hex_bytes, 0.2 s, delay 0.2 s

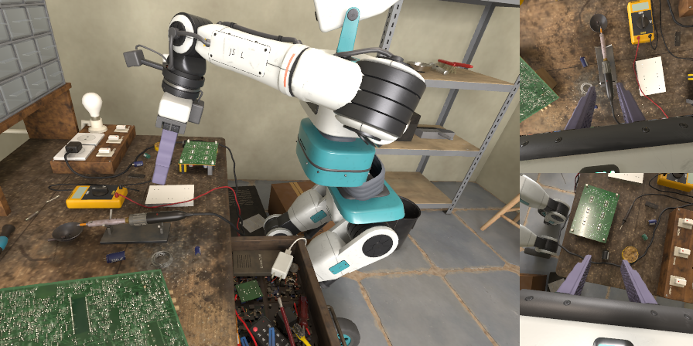R -233 345 994, 8 91 -41, -98 0 -20, 60. L -168 312 504, -26 96 -3, -13 0 99, 42. Base. Camera 486, 5 51 86, 100 -9 0

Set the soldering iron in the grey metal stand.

done
